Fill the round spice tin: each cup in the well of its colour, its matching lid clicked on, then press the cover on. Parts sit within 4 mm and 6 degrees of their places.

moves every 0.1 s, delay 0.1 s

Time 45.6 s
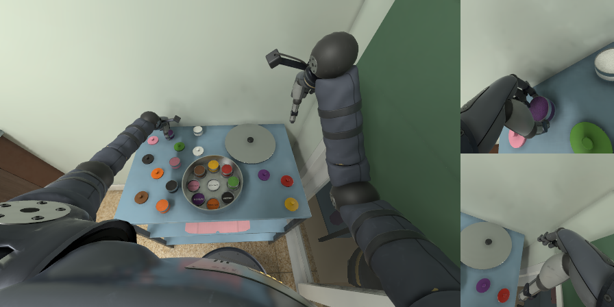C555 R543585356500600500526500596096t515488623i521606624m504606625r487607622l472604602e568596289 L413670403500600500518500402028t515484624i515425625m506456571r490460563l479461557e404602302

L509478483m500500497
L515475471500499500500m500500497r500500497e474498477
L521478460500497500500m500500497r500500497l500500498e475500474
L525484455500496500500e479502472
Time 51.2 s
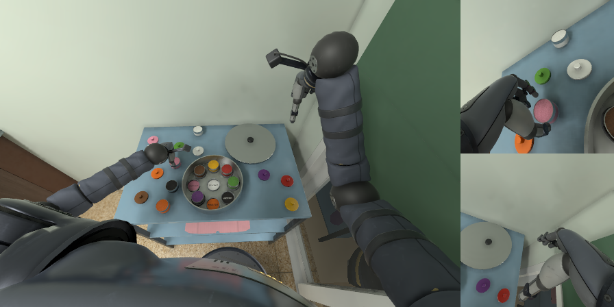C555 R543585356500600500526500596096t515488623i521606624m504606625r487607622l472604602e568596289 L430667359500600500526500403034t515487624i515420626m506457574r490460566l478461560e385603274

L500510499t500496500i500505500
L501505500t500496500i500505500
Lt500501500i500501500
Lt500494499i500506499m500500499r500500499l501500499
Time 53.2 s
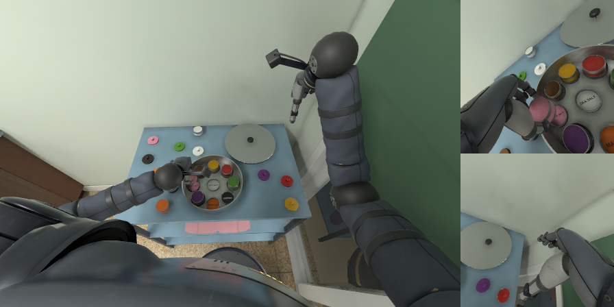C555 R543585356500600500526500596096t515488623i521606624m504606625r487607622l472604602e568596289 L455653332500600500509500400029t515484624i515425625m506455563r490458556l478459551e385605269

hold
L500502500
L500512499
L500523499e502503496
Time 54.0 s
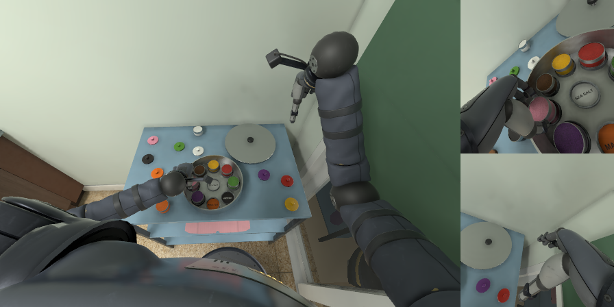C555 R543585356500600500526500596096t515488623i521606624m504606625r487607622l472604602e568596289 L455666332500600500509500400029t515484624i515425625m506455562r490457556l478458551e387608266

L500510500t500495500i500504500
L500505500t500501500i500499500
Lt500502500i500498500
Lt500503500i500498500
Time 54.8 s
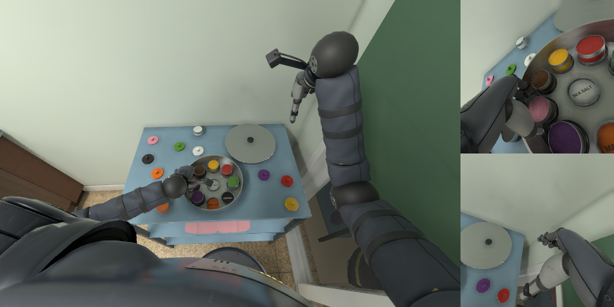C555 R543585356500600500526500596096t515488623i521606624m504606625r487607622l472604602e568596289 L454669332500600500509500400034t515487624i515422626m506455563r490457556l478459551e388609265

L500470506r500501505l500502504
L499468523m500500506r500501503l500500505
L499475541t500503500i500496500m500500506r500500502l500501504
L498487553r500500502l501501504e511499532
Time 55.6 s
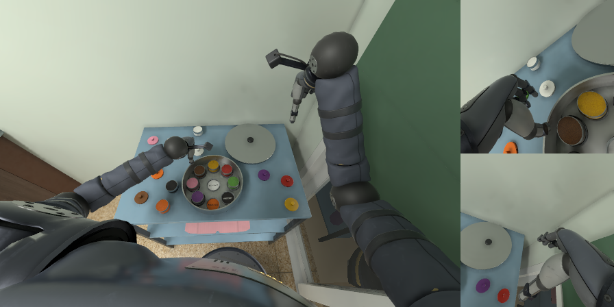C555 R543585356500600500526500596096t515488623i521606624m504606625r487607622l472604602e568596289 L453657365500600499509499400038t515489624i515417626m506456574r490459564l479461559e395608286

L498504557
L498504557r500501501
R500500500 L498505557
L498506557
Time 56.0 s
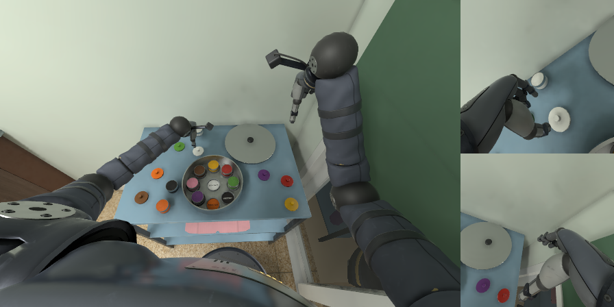C555 R543585356500600500526500596096t515488623i521606624m504606625r487607622l472604602e568596289 L452659390500600499509499400038t515490624i515417626m506456574r490460566l479461559e407607299

L498508555
L498510545
L499511532
L500508516
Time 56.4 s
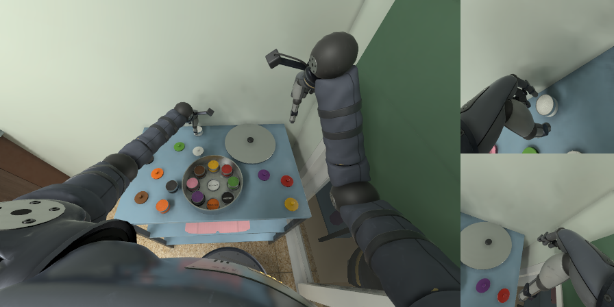C555 R543585356500600500526500596096t515488623i521606624m504606625r487607622l472604602e568596289 L451663409500600499509499400038t515490624i515417626m506456574r490460566l479461559e420602311

hold
hold
L499500499
hold
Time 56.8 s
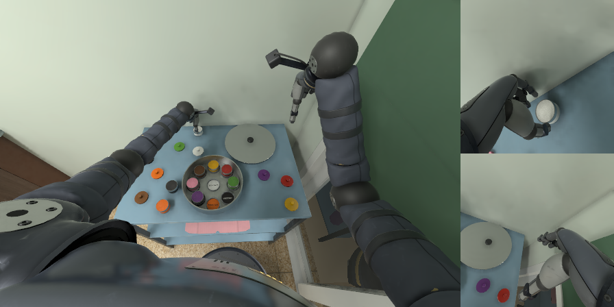C554 R543585356500600500526500596096t515488623i521606624m504606625r487607622l472604602e568596289 L451663410500600500509500400038t515490624i515417626m506456574r490460566l479461559e422602313

hold
hold
L500501500
hold
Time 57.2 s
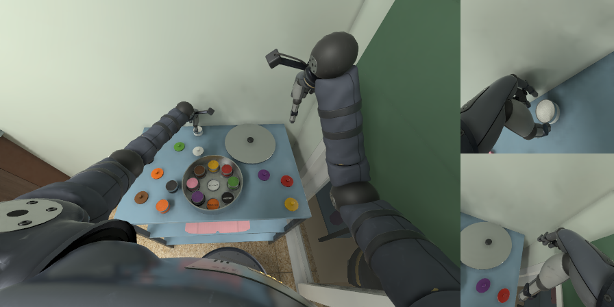C555 R543585356500600500526500596096t515488623i521606624m504606625r487607622l472604602e568596289 L451664410500600500509500400038t515490624i515417626m506456574r490460566l479461559e422602312

hold
hold
L500505501
L500511501t500496500i500503500
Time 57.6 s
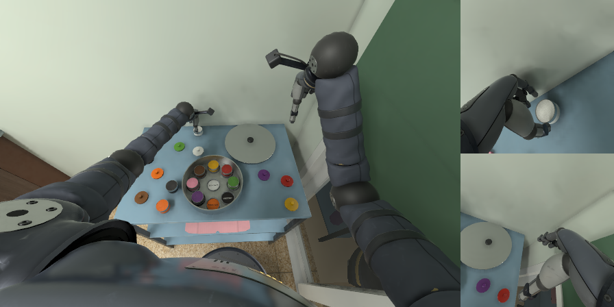C555 R543585356500600500526500596096t515488623i521606624m504606625r487607622l472604602e568596289 L451665411500600500509500400038t515490624i515417626m506456574r490460566l479461559e423602313

L500514500t500495500i500504500
L501513500i500504500
L500509500t500496500i500505500
L500505500t500502500i500505500
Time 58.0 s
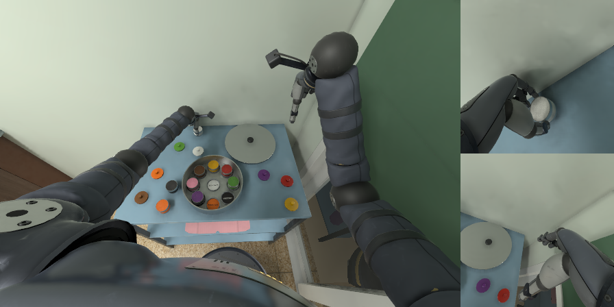C555 R543585356500600500526500596096t515488623i521606624m504606625r487607622l472604602e568596289 L451670411500600500509500400032t515485624i515421626m506456574r490460566l479461559e425603313

Li500506500
Lt501496499i501504499
Lt501488499i502510498m500500498r500499498l500499498
Lt501481498i502515497m500500497r500500497l501500497
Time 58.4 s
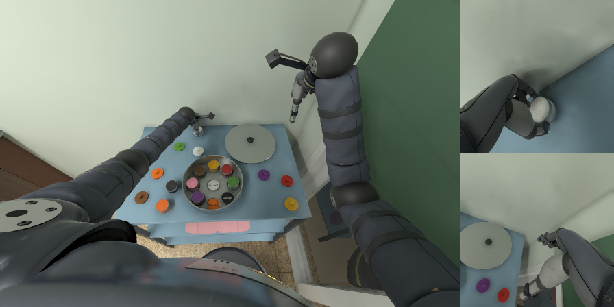C555 R543585356500600500526500596096t515488623i521606624m504606625r487607622l472604602e568596289 L451670411500600500509500400030t515486624i515425625m506456574r490460565l479461559e425603313

L500500500t501482498i502516497m500500497l501500497
Lt501482497i502518496m500500497r500500497l501499497
L501495495500501500500m500500497r500500497l501500498
L504486486500503500500m500500497l500500498
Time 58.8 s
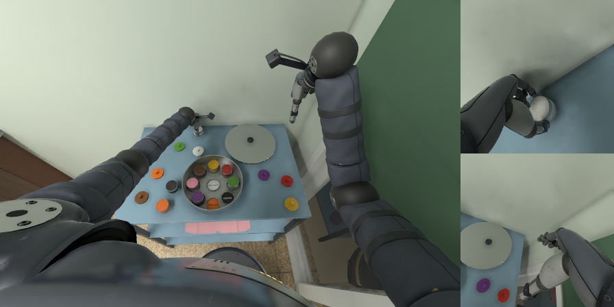C555 R543585356500600500526500596096t515488623i521606624m504606625r487607622l472604602e568596289 L451670410500600500509500400029t515484624i516425625m506456570r490460561l479460555e424603312

L508480474500506500500i501518497m500500497r500500497l500500498e470506484
L512479462500511500500e463505479
L514481455500516500500m500500497r500499497l500499498
L515483452500517500500
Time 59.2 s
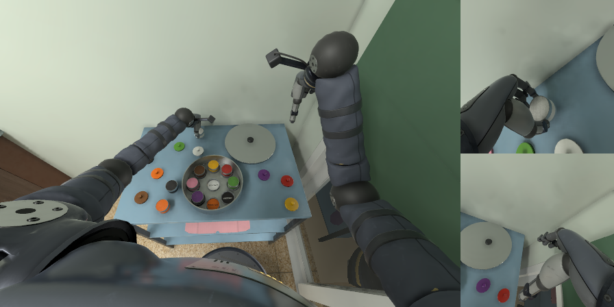C555 R543585356500600500526500596096t515488623i521606624m504606625r487607622l472604602e568596289 L456661396500600501494501400029t515484624i515425626m506456566r491460558l479460553e410605304

L516485452499517500500i502518496m500500497
L516487452499517500500m500499498r499499499l500499499
L516487452499518500500
L516487452499518499500
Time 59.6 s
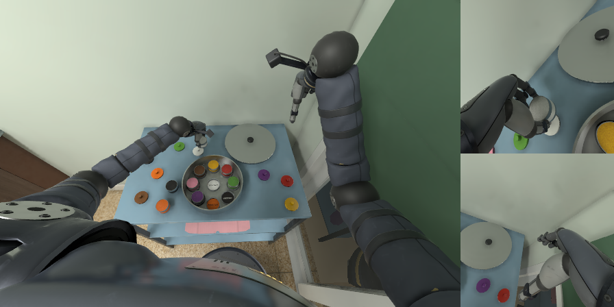C555 R543585356500600500526500596096t515488623i521606624m504606625r487607622l472604602e568596289 L462655376499600501469501405029t515484624i515425625m506455563r490459557l478459551e398604295

L515486452499517499500m500500499r500499499l500499499
L515487452499517500500
L516488452499517500500
L516489452499517500500e483488492
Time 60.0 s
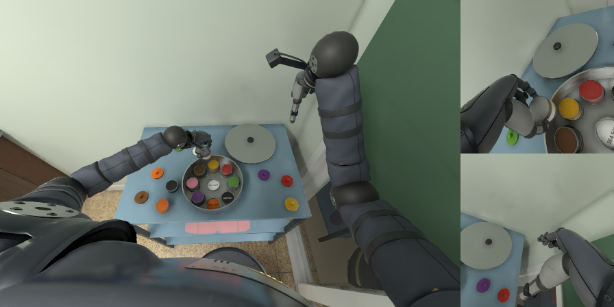C555 R543585356500600500526500596096t515488623i521606624m504606625r487607622l472604602e568596289 L469650356500600500447500415029t515484624i515425625m506455562r490458556l478458551e390600289

L516493452500517500500
L516499452500517500500
L513507460499515500500
L508515475499512500500
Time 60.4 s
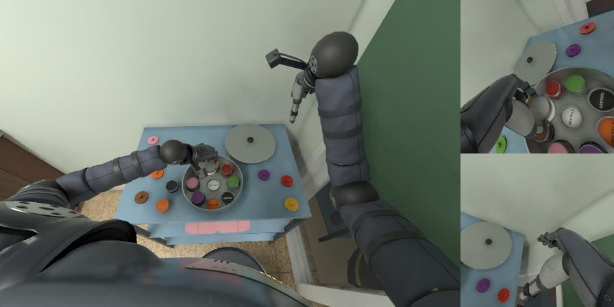C554 R543585356500600500526500596096t515488623i521606624m504606625r487607622l472604602e568596289 L476649336499600501428500430029t515484624i515425625m506455562r490458556l478458551e385598286

L504516488499508499500
L501509496
hold
L500500500500500500500
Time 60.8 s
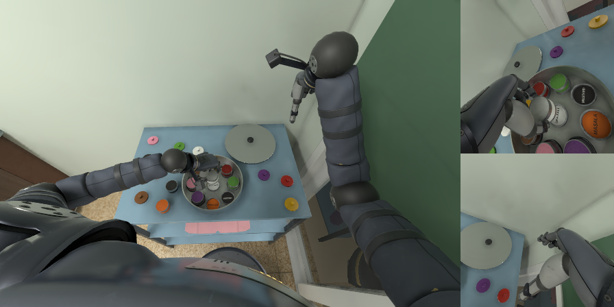C555 R543585356500600500526500596096t515488623i521606624m504606625r487607622l472604602e568596289 L477654333500600500423500436029t515484624i515425625m506455562r490458556l478458551e385598284

hold
L501506500
L500518500
L500526500
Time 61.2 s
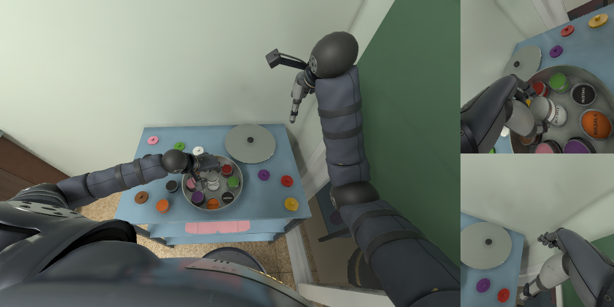C555 R543585356500600500526500596096t515488623i521606624m504606625r487607622l472604602e568596289 L477657333500600500423500436029t515484624i515425625m506455562r490458556l478458551e386599284

L500528500
L500524500
L500519499
L500513500t500491499i501509499
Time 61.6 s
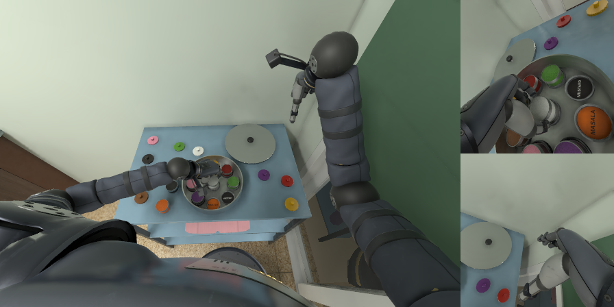C555 R543585356500600500526500596096t515488623i521606624m504606625r487607622l472604602e568596289 L477668333500600500423500436029t515484624i515425625m506455562r490458556l478458551e388603282

L500507500t500499500i500501500
L500503500t500501500i500498500
Lt500502500i500497500
Lt500502500
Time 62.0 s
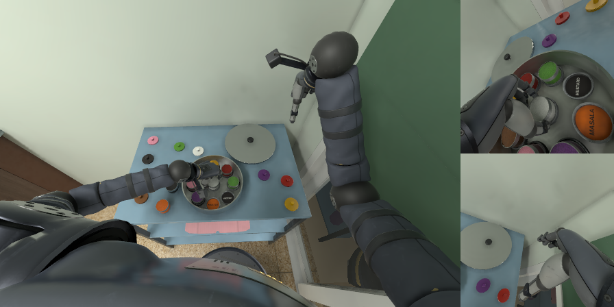C555 R543585356500600500526500596096t515488623i521606624m504606625r487607622l472604602e568596289 L477670333500600500423500436032t515486624i515422626m506455562r490458556l478458551e389604282

hold
Li500498500m500501502r500501502l500501501
L498493499t500499500m500501506r500503503l501503503
L495481497i500499500m500501508r500501506l500501504
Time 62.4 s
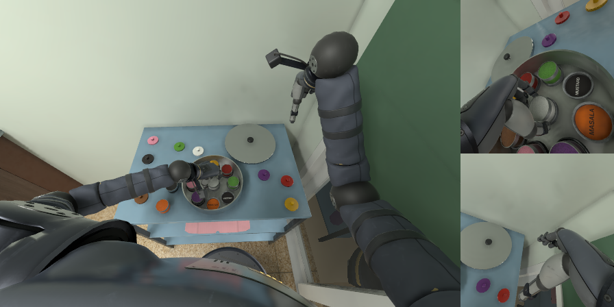C555 R543585356500600500526500596096t515488623i521606624m504606625r487607622l472604602e568596289 L476669333500600500423500436034t515487624i515420626m507456565r490459557l478459552e388603281

L486473493500502500500m500501507r500501504l501502504
L474472487500505500500m500500505r500501503l500499504
L464478482500507500500t500503500i500497500m500500504r500500502l501501504
L459486479500509500500r500500502l500500504
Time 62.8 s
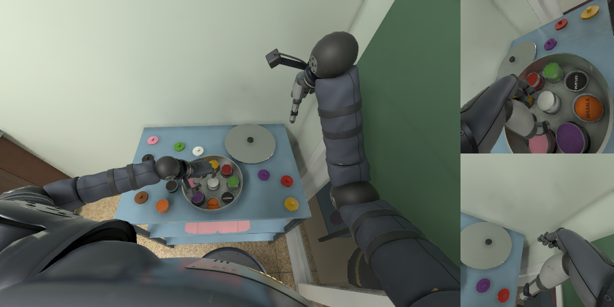C555 R543585356500600500526500596096t515488623i521606624m504606625r487607622l472604602e568596289 L466658328500600501420500440033t515487624i515420626m506457573r490461562l478460557e377590280

L457493477500509500500t500503500r500500502
L456498477499509500500r500500502
L456501477499509500500r500500502
L456503478500509500500
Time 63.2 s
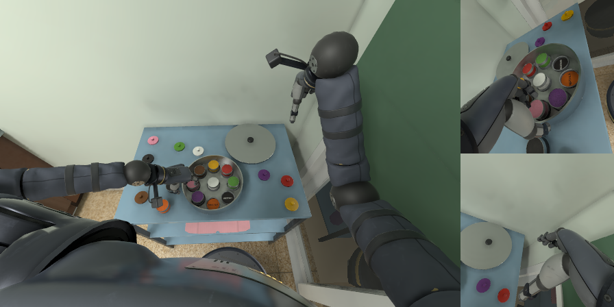C555 R543585356500600500526500596096t515488623i521606624m504606625r487607622l472604602e568596289 L448656318500600500412500452037t515489624i515417626m506457574r490460565l478461559e366566278

L463505481500507500500
L475504487499505500500
L484504491499504500500
L488504493500503500500
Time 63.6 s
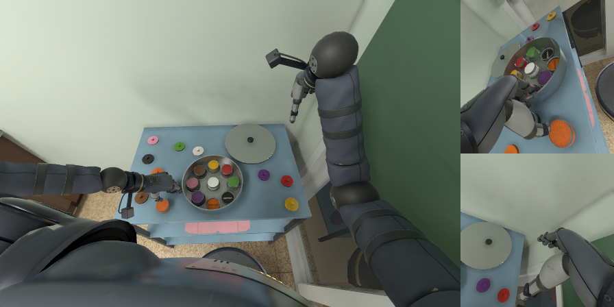C555 R543585356500600500526500596096t515488623i521606624m504606625r487607622l472604602e568596289 L436658312500600500409500459038t515490624i515417626m506457574r490460565l478461560e364554278

L488504493500503500500
L487503492499503500500
L487505493500503500500
L489508495500503500500
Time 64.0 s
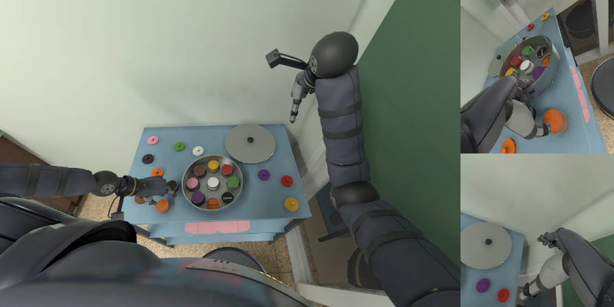C555 R543585356500600500526500596096t515488623i521606624m504606625r487607622l472604602e568596289 L431660309500600500407500462038t515490624i515417626m506457574r490460565l478461560e364550278

L490512495500503500500
L492510496500503499500
Re500500500
hold
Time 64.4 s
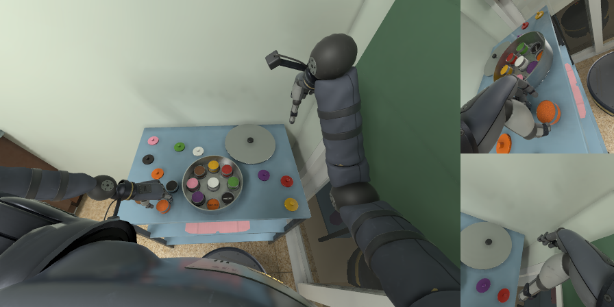C554 R543586357500600500526500596096t515488623i521606624m504606625r487607622l472604602e568597289 L427665308500600500406500466038t515490624i515417626m506457574r490460565l478461560e364553277

hold
hold
L500505500
L500510500
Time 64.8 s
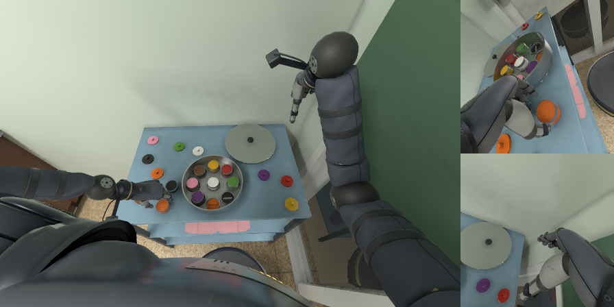C555 R543585356500600500526500596096t515488623i521606624m504606625r487607622l472604602e568596289 L427664308500600500406500466038t515490624i515417626m506457574r490460565l478461560e364552277

L500513500
L500512500t500496500i500504500
L500509500t500495500i500505500
L500506500
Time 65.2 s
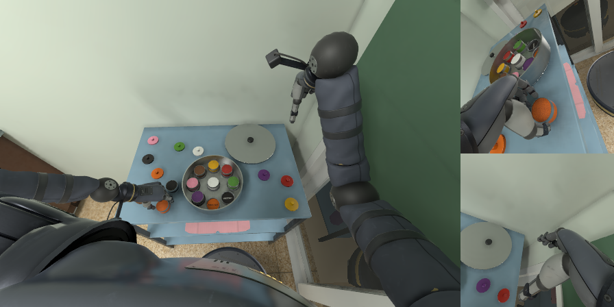C555 R543585356500600500526500596096t515488623i521606624m504606625r487607622l472604602e568596289 L427669308500600500406500466034t515487624i515420626m506457574r490460565l478461560e364557277

L500504500t500496500i500505500
Lt500496500i500506500
Lt500501500i500501500
Lt500494499i501507499m500500499l501500499
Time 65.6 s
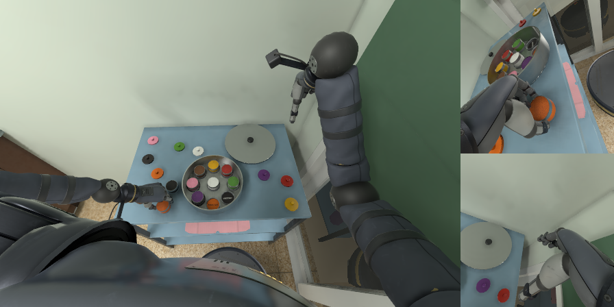C555 R543585356500600500526500596096t515488623i521606624m504606625r487607622l472604602e568596289 L427670308500600501406500466030t515485625i515423626m507457574r490460565l478461560e364559277

Lt501487498i502513498m500500497r500500497l501500497
Lt501482497i502517497
L501498500m500500497r500500497
L503485500t501481497i502518496m500500497r500500497l500500498
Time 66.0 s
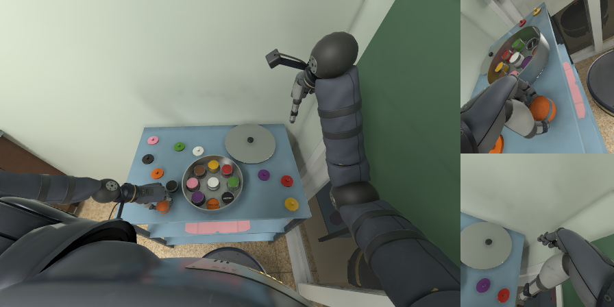C555 R543585356500600500526500596096t515488623i521606624m504606625r487607622l472604602e568596289 L428670308500600500406500466028t515484624i515425625m507457571r490460563l479461557e364558277

L506472500m500500497l500500498
L510473500m500500497r500500497l500499498
L514481500m500500497r500500497l501499498
L515486501
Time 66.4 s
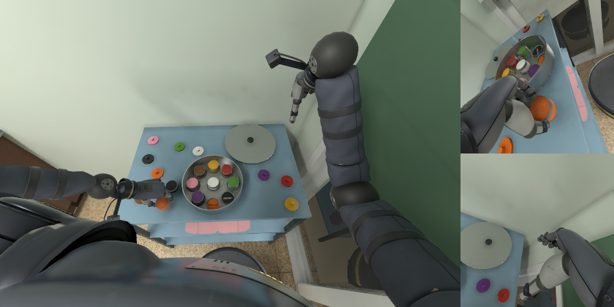C554 R543585356500600500526500596096t515488623i521606624m504606625r487607622l472604602e568596289 L431660308501600501406501466028t515484624i515425625m507457567r490460559l479460554e364551278

L515487502m500500497r500499498l500499498
L515487501
L522487501
L535487502m500499498r499499499l500499498
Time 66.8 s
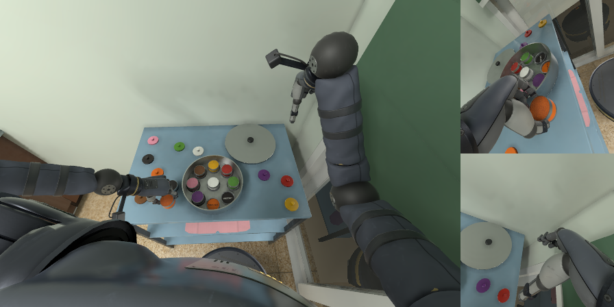C555 R543585356500600500526500596096t515488623i521606624m504606625r487607622l472604602e568596289 L438655309500600500406500466028t515484624i515425625m507457564r491460558l479459552e364551278

L548489503e504534505
L553492504
L555495505t502481497r500498499
L555499503
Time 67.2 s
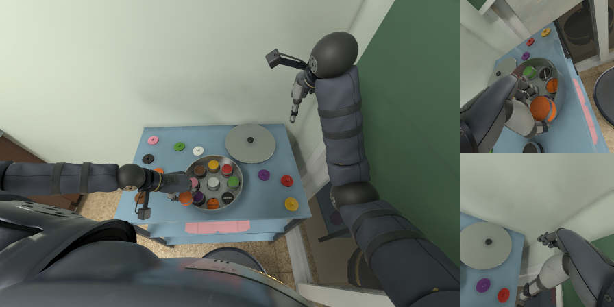C555 R543585356500600500526500596096t515488623i521606624m504606625r487607622l472604602e568596289 L460651310500600500406500466029t515484624i515425625m507455563r490459557l478458551e368569281

L551501503
L540504502
L526506501
L512504500
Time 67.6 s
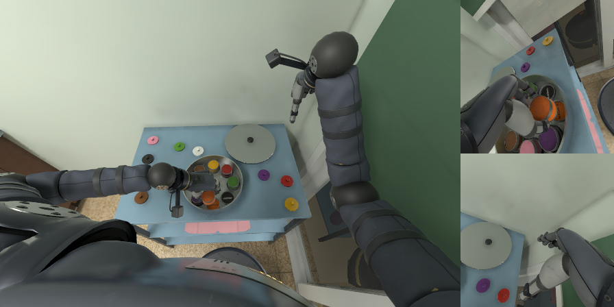C555 R543585356500600500526500596096t515488623i521606624m504606625r487607622l472604602e567596289 L477653312500600500406500466029t516484624i515425625m507455563r490457556l478458551e378588285

hold
hold
hold
hold
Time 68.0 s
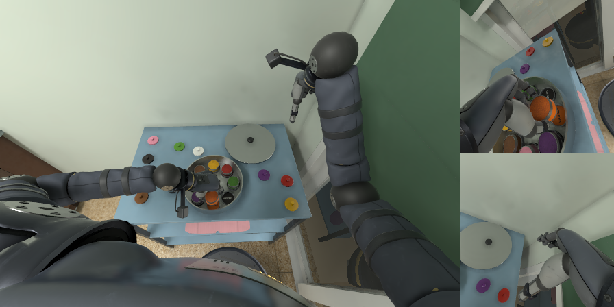C555 R543585356500600500526500596096t515488623i521606624m504606625r487607622l472604602e568596289 L478653312500600500406500466029t516484624i515425625m507455563r490457556l478458551e379589285

L500512500
L499525500
L499530499
L499527499
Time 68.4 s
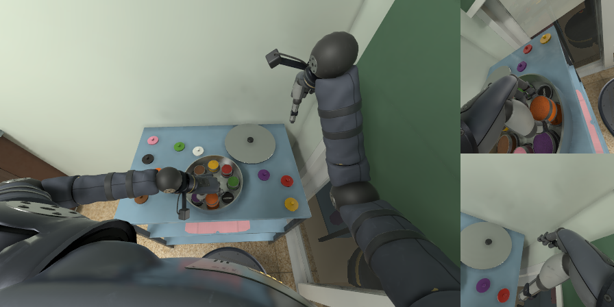C555 R543585356500600500526500596096t515488623i521606624m504606625r487607622l472604602e568596289 L477662312500600500406500466029t516484624i515425625m507455563r490457556l478458551e380592284

L500521499
L500516499t501486498i501513498
L501510500t500495500i500505500
L501505500t500501500i500499500
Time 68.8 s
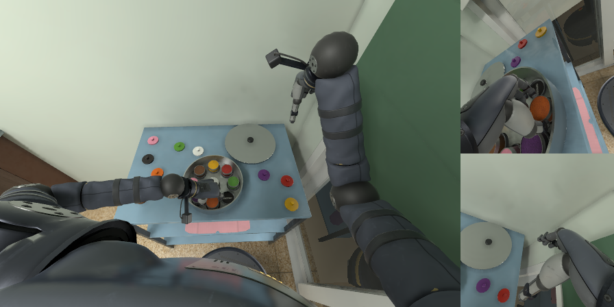C555 R543585356500600500526500596096t515488623i521606624m504606625r487607622l472604602e568596289 L478669311500600500406500466029t516484624i515424626m507455563r490457556l478458551e382596283

L500501500t500502500i500498500
Lt500503500i500497500
Lt500502500
hold
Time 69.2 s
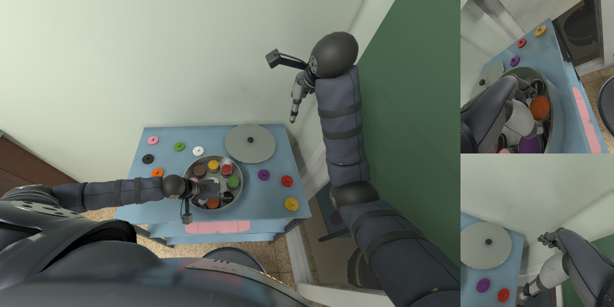C555 R543585356500600500526500596096t515488623i521606624m504606625r487607622l472604602e568596289 L478669311500600500406500466034t515487625i515422626m507455563r490457556l478458551e382596283

Lt500499500m500501505r500502503l500501501
Lm500501506r500502506l501502505
Li500499500m500499507r500502506l500502504
L500499500m500500506r500500503l501502506
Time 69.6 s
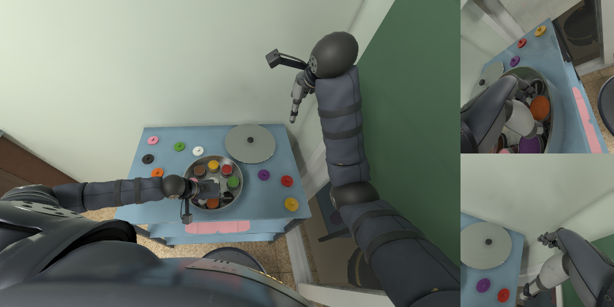C555 R543585356500600500526500596096t515488623i521606624m504606625r487607622l472604602e568596289 L478669311500600500406500466033t516486625i515421626m507456569r490459561l479460554e382596283

Lm500500505r500500502l500501504
Lr500500502l500501504
Lm500500502r500501503l500500502
Lr500500502
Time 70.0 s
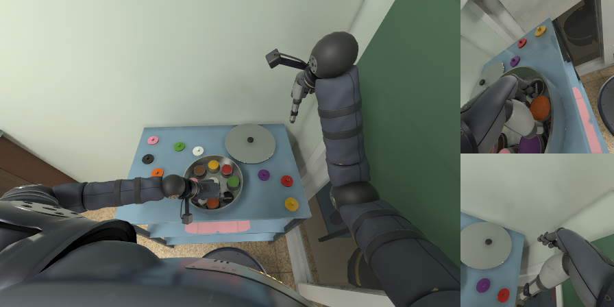C555 R543585356500600500526500596096t515488623i521606624m504606625r487607622l472604602e568596289 L478669311500600500406500466033t516486625i515421626m507456573r490460564l478461559e382596283

L498492501r500500502
L494479502
L484470506500496500500
L470469512500490500500
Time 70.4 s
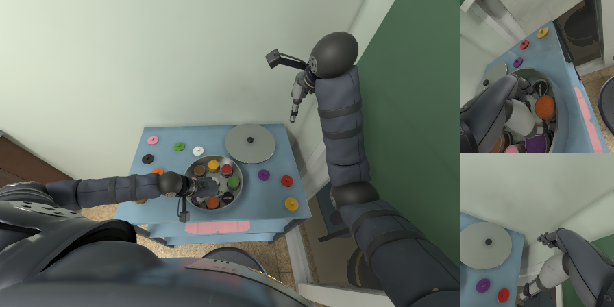C555 R543585356500600500526500596096t515488623i521606624m504606625r487607622l472604602e568596289 L474662313500600500407500464033t516486625i515420626m507456574r490460566l478461559e378590283

L458475517500486501500t499503500i500496500
L452485519500484500500
L450493520500484500500
L450498520500484500500
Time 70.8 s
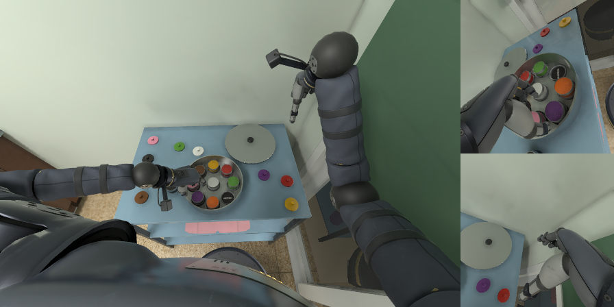C554 R543585356500600500526500596096t515488623i521606624m504606625r487607622l472604602e568596289 L455654320500600501417500444037t515489625i515417626m507456574r490460566l478461559e368572279

L451504520499485500500t500501500
L452511519500485500500
L460518516500486500500
L475523509500489500500
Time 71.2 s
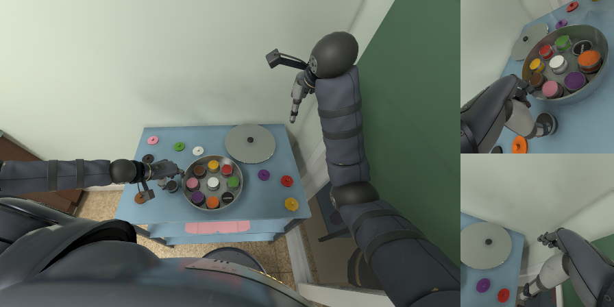C555 R543585356500600500526500596096t515488623i521606624m504606625r487607622l472604602e568596289 L435658328500600500431500428038t515490625i515417626m507456574r490460566l478461559e365561277

L488519505500493501500
hold
L500502501
hold
